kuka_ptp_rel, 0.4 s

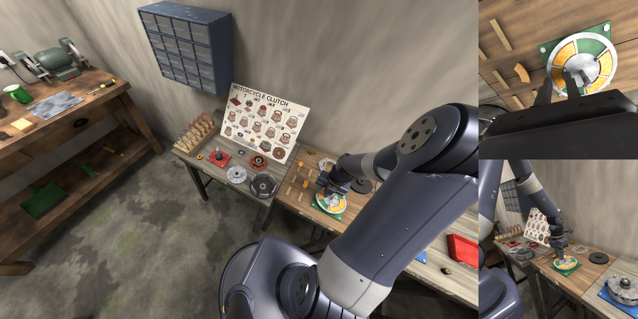R joints -5 40 102 0 37 5, 451 33 43, 0 0 -100, 0 -100 0, 27. Torso joints 520. Base. Camera 3 192 715, 49 31 -81, 53 -85 0

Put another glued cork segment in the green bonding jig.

PTP_REL {A1 -6.40, A2 -1.42, A3 -5.32, A4 0.61, A5 6.95, A6 5.53}
GRIP(34.9)
